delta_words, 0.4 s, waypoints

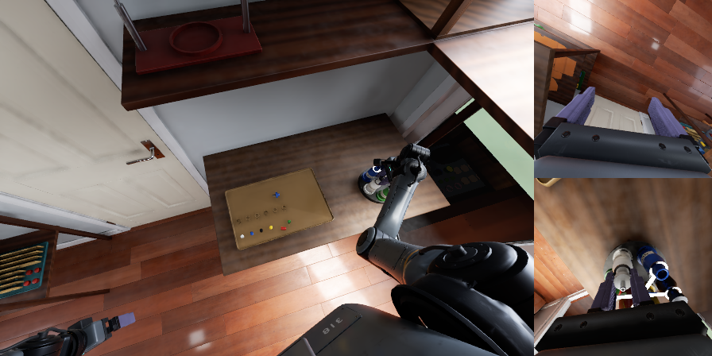R 515 794 354, 0 100 0, -2 0 100, 27. L -447 690 -168, 0 100 0, -85 0 -52, 94. Base. Head -31 66. Camera 942, 0 91 41, 100 0 0

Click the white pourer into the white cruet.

R down 6 tipaway 0 open 12 L down 1 B500500500 E501500
